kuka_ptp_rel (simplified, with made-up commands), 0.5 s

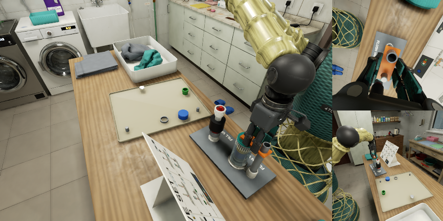R joints 136 30 55 105 -54 -75 155, 688 -72 169, 0 0 -100, 99 -13 0, 35. Torso joints 457. Camera 1102 39 612, -43 -60 -67, -79 61 -3

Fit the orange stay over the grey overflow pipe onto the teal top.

PTP_REL {A1 -0.09, A2 -0.01, A3 -0.13, A4 0.06, A5 -0.08, A6 0.19, A7 0.00}
GRIP(47.3)
